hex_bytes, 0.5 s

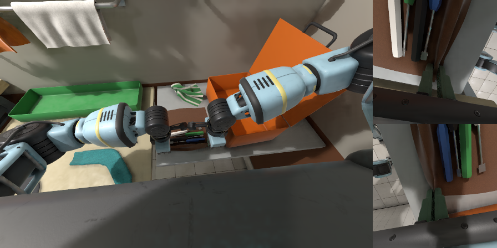R 103 497 224, 1 100 2, -15 -2 99, 3. L -87 515 208, 0 100 0, 12 0 -99, 10. Base. Head -6 57. Camera 1309, 0 84 54, 100 0 0

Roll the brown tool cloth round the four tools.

7FE8427D0800800800FFF7FF7D679080E802802F3D800800800800800
